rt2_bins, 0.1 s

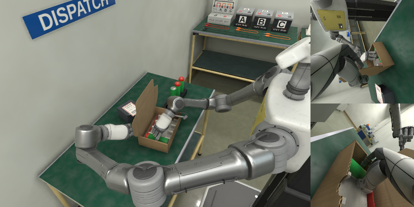R 583 77 34, 32 27 -91, -1 96 28, 19, tips 15 26 134, 23 74 136, 7 49 68, -11 47 60. L 668 235 211, 33 -71 -62, 91 43 0, 17, tips 15 -28 134, 16 -74 135, 7 -47 80, -11 -43 71. Base. Camera 208 726 939, 38 -66 -65, -88 -48 -3

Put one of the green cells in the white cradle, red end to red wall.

0 129 127 128 128 128 124 243 129 128 128 128 128 128 128 128 128 128 128 128 128 128 128 128 128 128 214 128 128 128 128 128 128 128 128 128 128 128 128 128 128 128
